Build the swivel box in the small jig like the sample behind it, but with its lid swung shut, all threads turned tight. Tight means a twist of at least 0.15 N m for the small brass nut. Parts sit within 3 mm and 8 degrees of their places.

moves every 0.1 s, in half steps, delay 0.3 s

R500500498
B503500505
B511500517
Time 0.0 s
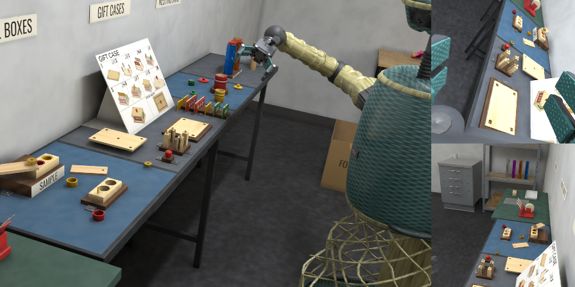C523 R546603689458539418412462527112e661624802

B522501533
R492502495 B531501548
B538502557
B542502564
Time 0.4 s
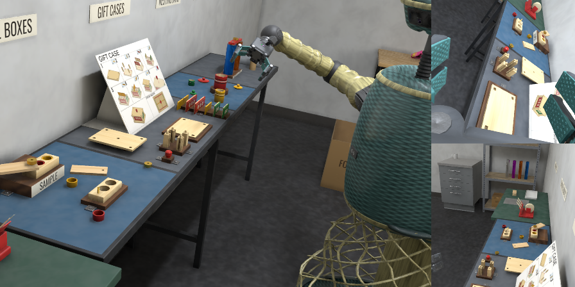C523 R541603684461539417411462524112e655624801

R499500494 B544503566
B543503565
B538502557
B531502545
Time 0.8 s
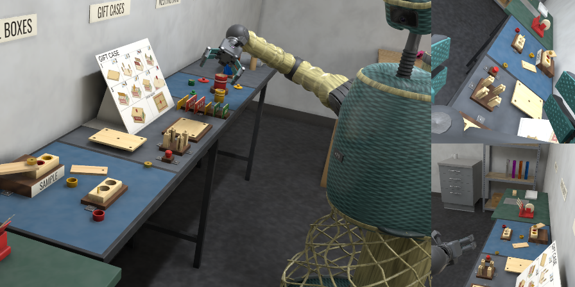C523 R509603649480539410408462505112e593623786

B522501532
B511501515
R503498510
hold
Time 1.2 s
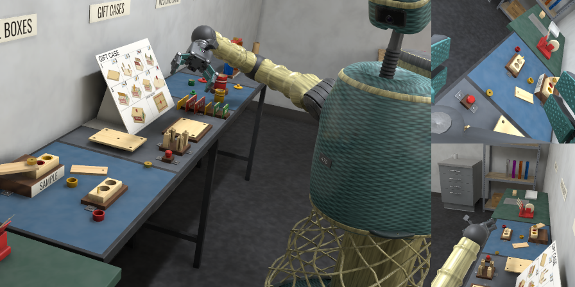C523 R494603623492539408408462492112e561623772

hold
R501500494
hold
hold
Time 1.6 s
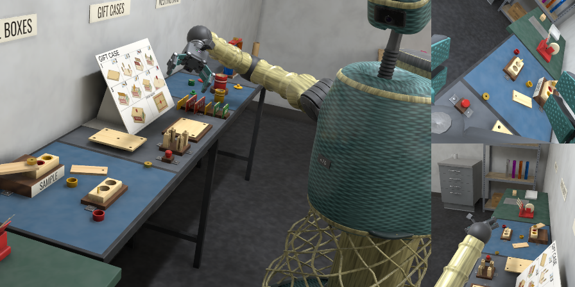C523 R492603621493539408408462491112e555624769

hold
R500500498
hold
hold
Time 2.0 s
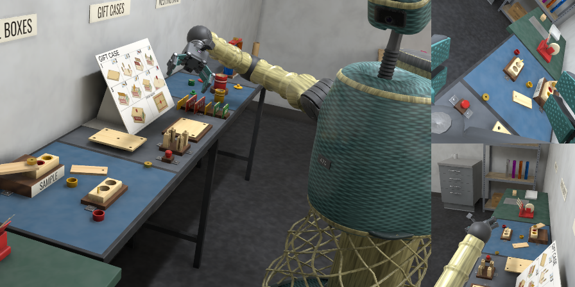C523 R492603621493539408408462491112e555624769

R493502489494502495500
R483506472487504487500
R470510453480506480500
R461512440474508475500
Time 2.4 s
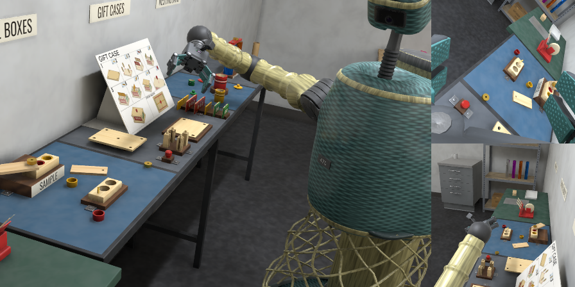C523 R492603620493538408407463492112e555623769

R454516433472512473500
R446520429473518471500
R442524428477524472500
R440526430481528472460
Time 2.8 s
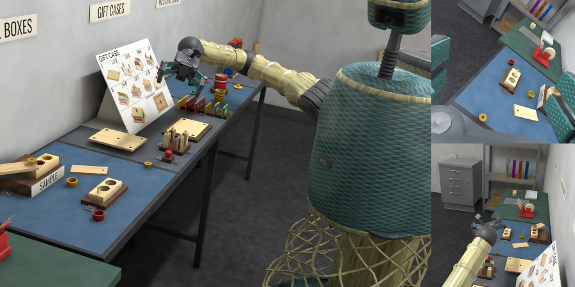C523 R484606608493522403402480502112e548615765

R442528432485530472460
R442530434488532473460
R442530434492534475460
R444530434496536478475
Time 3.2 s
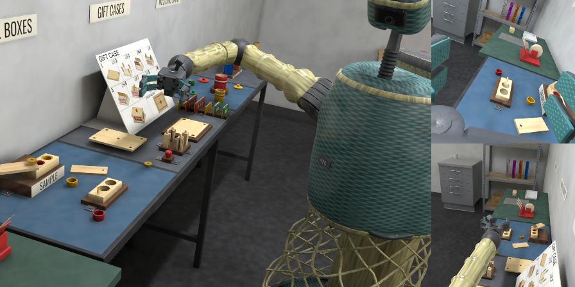C523 R472611594480511403402500520107e538606759

R446530437500538478500
R445530441504538478500
R447528445510538479500e446394392
R453530447514538481500e452400387
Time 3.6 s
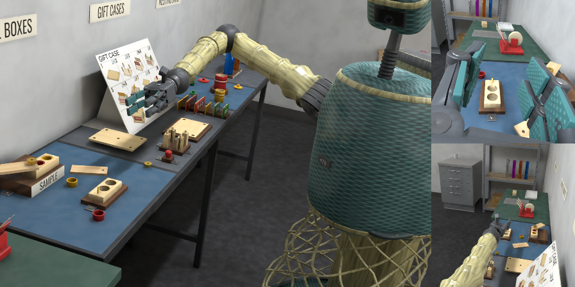C523 R458619579456513411414522546050e521585741

R457530450516538481500e459396376
R458526454518538484500
R464524456520538484500
R466526459522538484500
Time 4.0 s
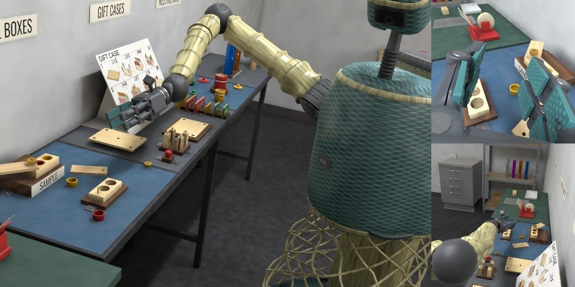C523 R448625569438526425431529567050e512570724

R468524461521536486500
R471522465523536486500
R477520468523536486500
R481518466523536486500
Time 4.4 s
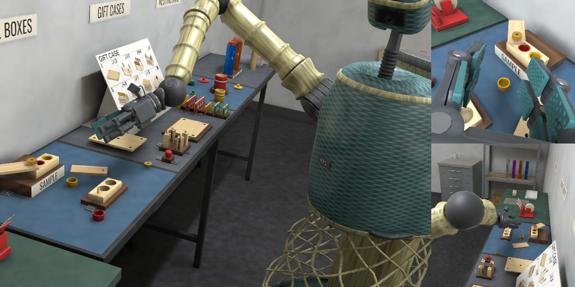C523 R438631558424545452459524588050e507544686

R485520468523536486500
R487522473523534486500
R486534479519528488500
R483550484513520491500
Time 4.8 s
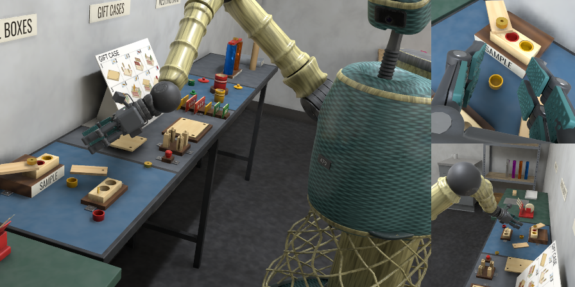C523 R433636552421559482486511598050e510532654

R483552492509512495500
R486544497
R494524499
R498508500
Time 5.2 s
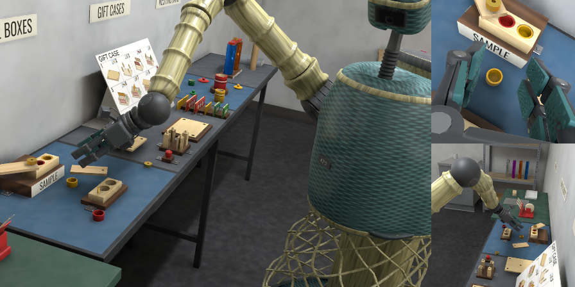C523 R430645549424565500501501600050e510533639

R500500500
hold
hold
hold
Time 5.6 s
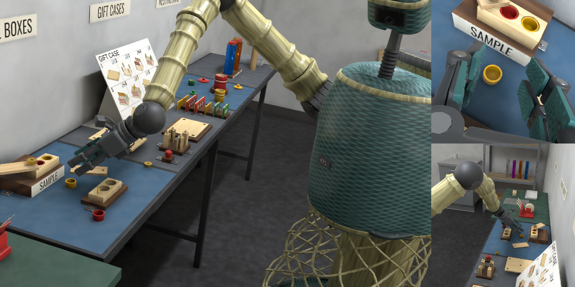C523 R429650548424565502502500600050e507537635

R494500481500502502500
R487500463500506502500
R485502448500506500500
R485498446500506502500
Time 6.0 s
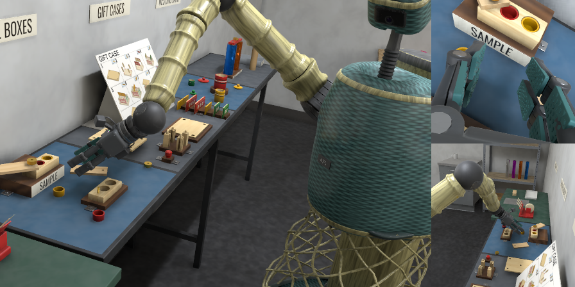C523 R428649547424565502503500600050e507538633

R488498459500506502500
R493498471e503508466
R497500486
R500500496
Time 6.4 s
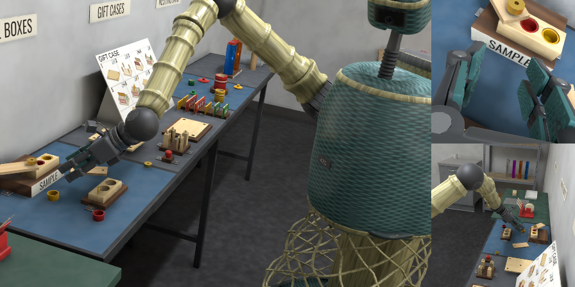C523 R425649537424565506508500600050e506542623

hold
hold
R494498483
R489498469500498500500
R489502469
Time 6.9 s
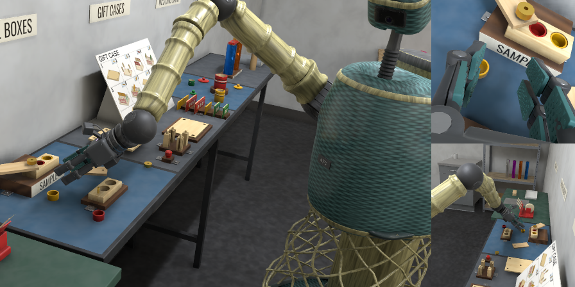C523 R424650535424564506508500600050e507542621

R492500477500498500500
R495498487
R498498496
hold
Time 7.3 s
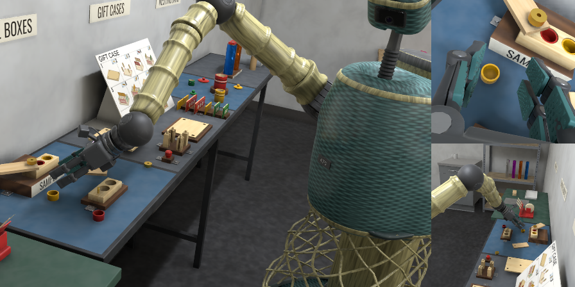C523 R423650530424565506507500600050e506544617

hold
R484518499
R468536497
R470544499
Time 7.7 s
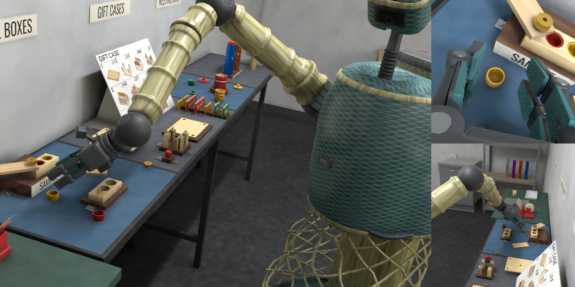C523 R422649528424565505507500600050e506545616

R480534500
R494516499
hold
hold
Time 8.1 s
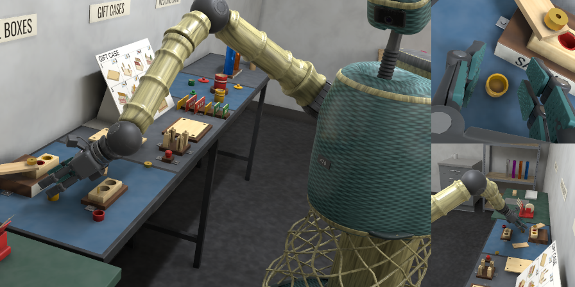C523 R416657528424565505507500600050e503550614

R500500500500500502473
hold
hold
hold
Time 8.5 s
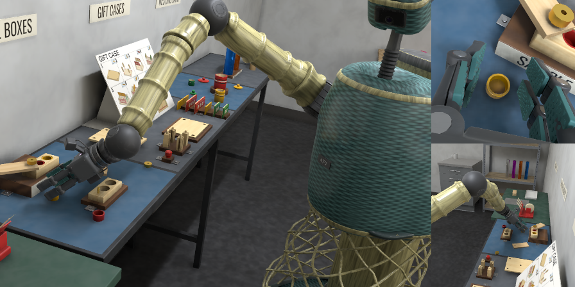C523 R416658528424564505507500600050e502552614

hold
hold
R506472503500492500494
R515444507500482500500
R538430520500476498500
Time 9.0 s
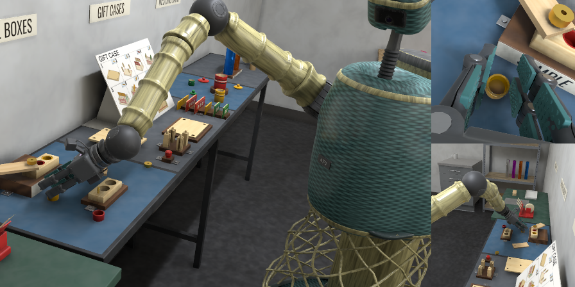C523 R416658528423564505507500600029e502552614

R559438530500472498500
R577464537500470498500
R588488544500470500500
R592500547500470500500
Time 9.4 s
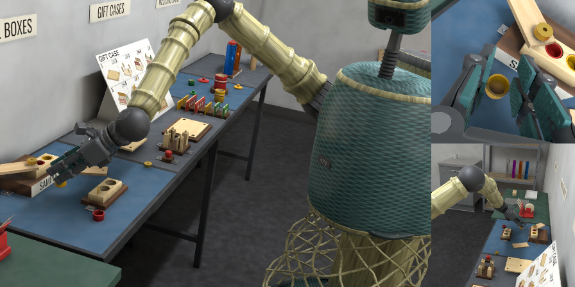C523 R424645532424564492490500599028e506540627

R592502545500470498500e516470586
R590502543500470498500e516478584
R583502540500472498500
R563502530500480498500
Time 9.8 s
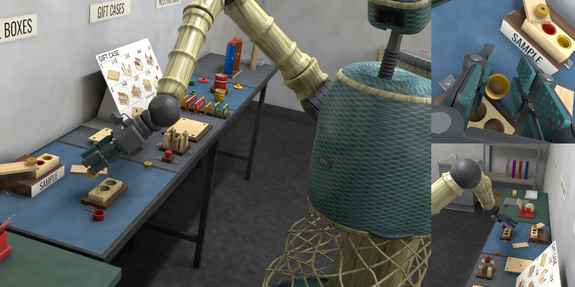C523 R441644540426564477470500595028e509533642

R542502520500486498500
R521502508
hold
hold
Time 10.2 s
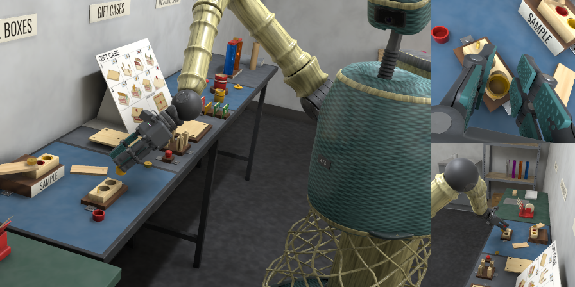C523 R457644548432564464453500588028e512530659

R502500500
R498500500
R479504492
R459512484
R459522484
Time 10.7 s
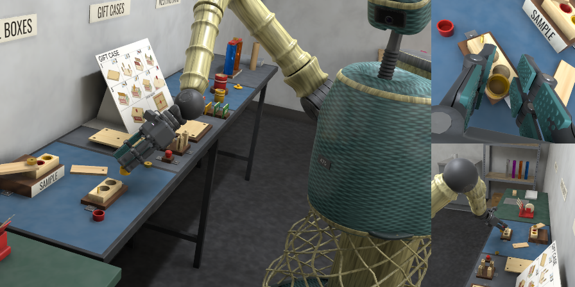C523 R458644548433564463451500587028e512530661

R469528489
R484528495
R494524497
R500520500
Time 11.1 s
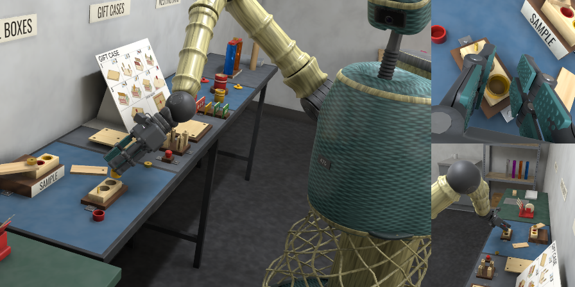C523 R452647546433565463451500587028e509533658

R502516500
R502510500
hold
hold
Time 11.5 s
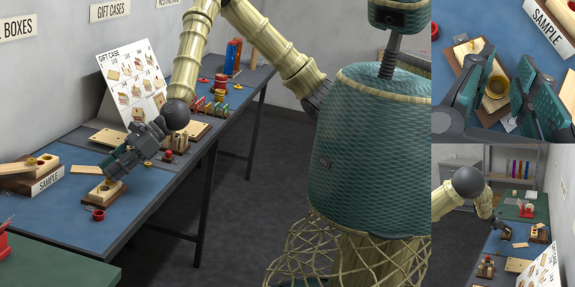C523 R449652545433564463451500587028e506538657

hold
R500500500500500500510
R500500500500500500507
hold
hold
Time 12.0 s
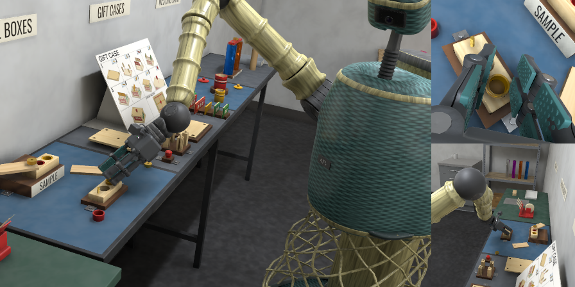C523 R449654545433564463451500587028e505539657

R501488494500492500500e508488503
R501468486500476500500
R503454470500462500500
R503456448500452500500
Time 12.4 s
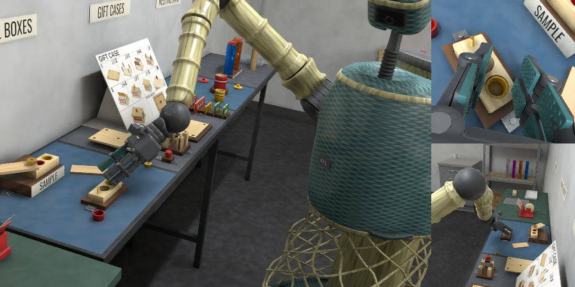C523 R449653545434564462451500587036e505538657

R503474428500446500514
R504494416500444500500
R506510418500444500500
R505522422500446500500
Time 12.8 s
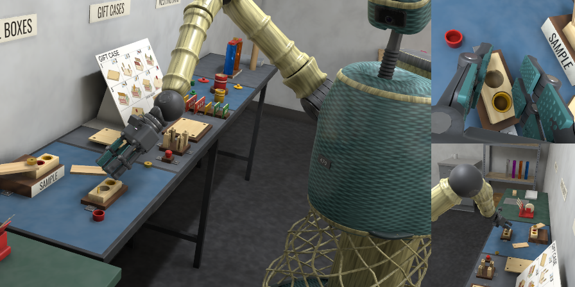C523 R450646539445564447430500572036e508535660

R504526438500456498500
R502522456500468498500
R502514476498480500500
R501506492
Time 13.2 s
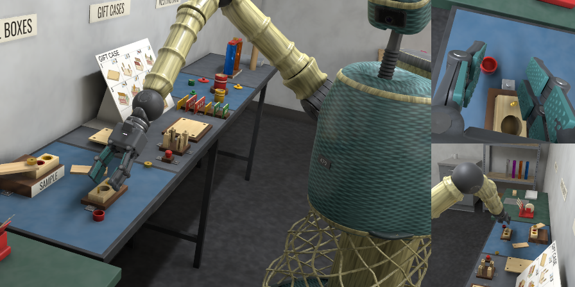C523 R451648519474565428406500534050e506537645

hold
R502498498
hold
hold
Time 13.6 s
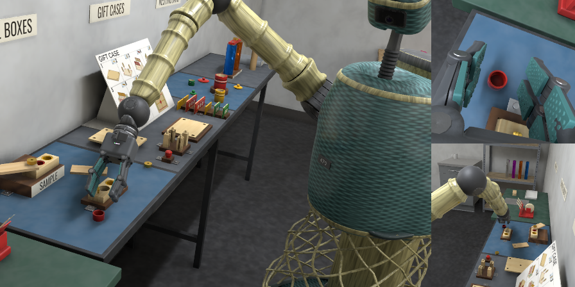C523 R451650515483565425402500522050e504540643

R495518487
R492534477
R494540477
R495532487
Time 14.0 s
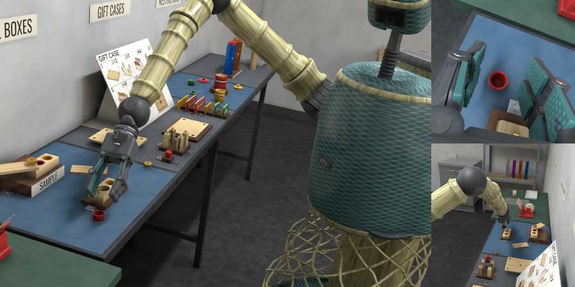C523 R451650515483564425403500522050e504540643

R501516494
hold
hold
R500500502500500500473
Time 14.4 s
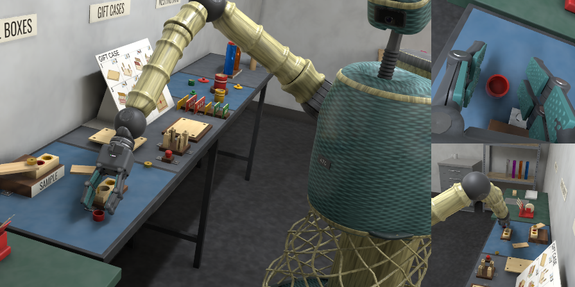C523 R449658511483565426403500522050e500547640

hold
R500500500
hold
hold
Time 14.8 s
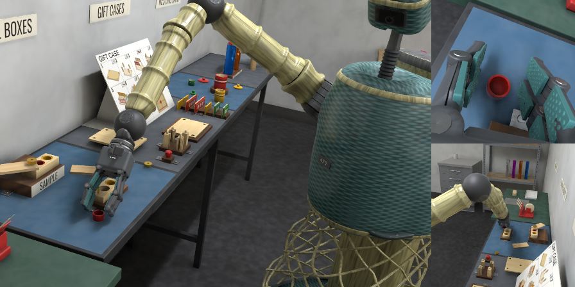C523 R449658510483564425403500522036e499548640

hold
R501476506500510500500
R501452514500522500500
R505438535502532500500
R509440555502538500500
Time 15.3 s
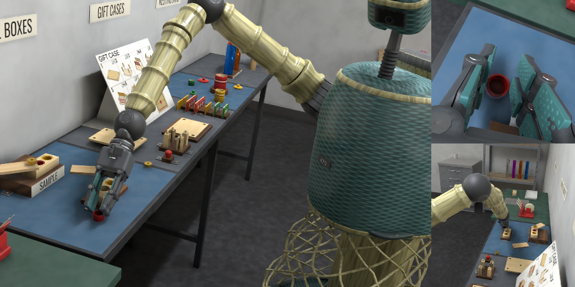C523 R449658510483564425403500522028e499548640

R513462576500540500500e528458561
R514486588500540500500e513482572
R514498586500538500500
R515502578502534500500
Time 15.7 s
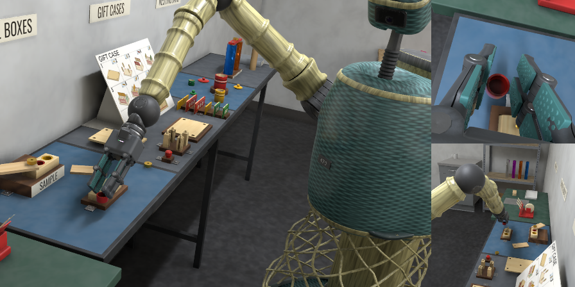C523 R450647518467565431410500543028e506537646

R513502557502526500500
R507502537502518500500
R502502518502510500500
hold
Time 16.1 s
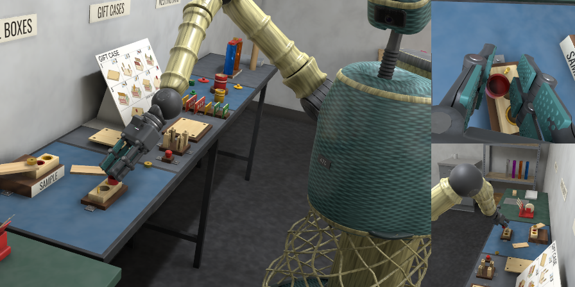C523 R453645536449564443426500567028e508535661

hold
hold
R481504488
R464508477
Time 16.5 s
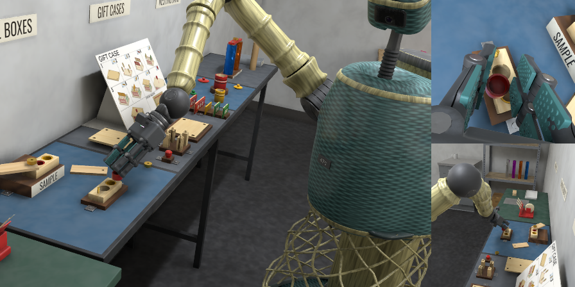C523 R454645541444565448432500573028e509534663

R464518475
R474524481
R487524491
R496524498
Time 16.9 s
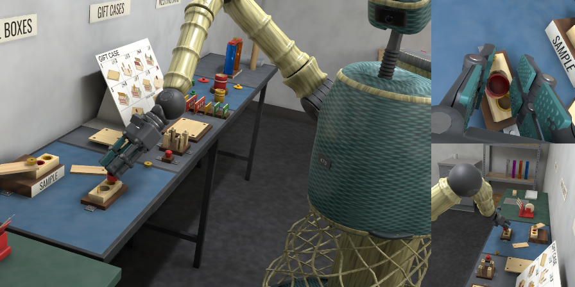C523 R449646538444565448432500573028e507536658

R502520500
R502516500
R502510498
hold
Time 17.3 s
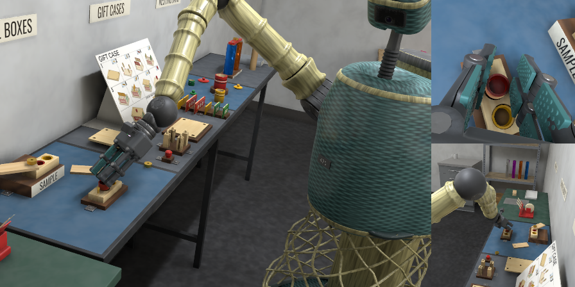C523 R446651537444565448432500573028e504540657

hold
hold
R500500500500500500510
R500500500500500500507
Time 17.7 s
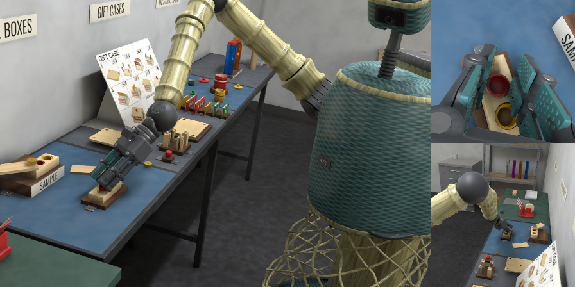C523 R447654536444565448432500573028e502542658

hold
R500498500
R498486504500492500500
R495466510500480500500
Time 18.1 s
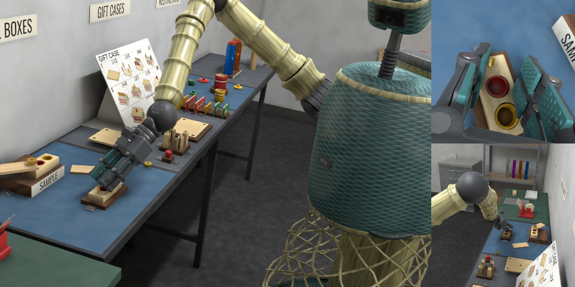C523 R447654536444565448432500573036e502542658

R488452525500466500500
R478452544500456498500
R468464561500450498540
R463482573500448500540
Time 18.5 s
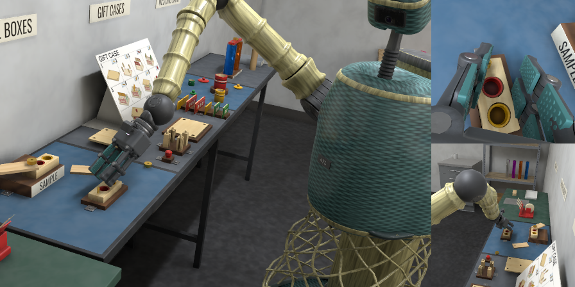C523 R446649538450565442424500565036e504540660

R460500579502448500540e501506530
R460512579502448498540e485524527
R463522573502448498538e474538522
R468530565502452498500e466550515
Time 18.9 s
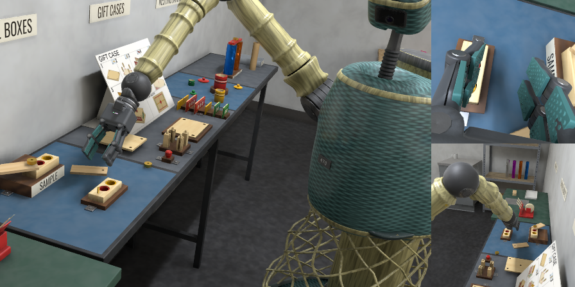C523 R438643554478565427404499528074e511533670

R475534554500462498500e467548509
R483530537500472500500e474538502
R490518519500482500500e484524499
Re494510499
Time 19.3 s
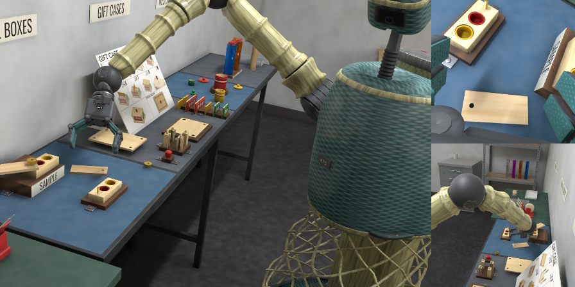C523 R431648568503566425400500496112e506540674

hold
hold
hold
hold
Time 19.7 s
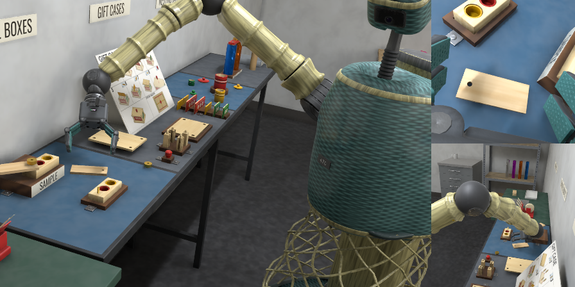C523 R429652571511566425401500485112e502546674

hold
hold
R500498496
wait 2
R502500500
R502504500
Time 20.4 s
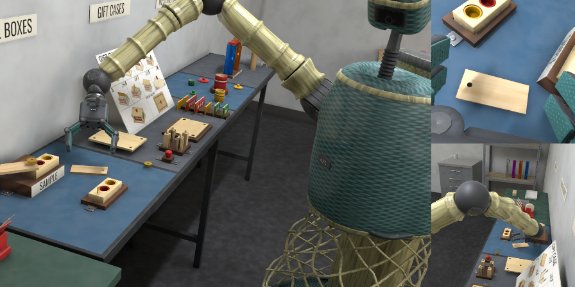C523 R429651571511566426401500485112e502546674

R501522494
R499542486
R499548486
R501542490
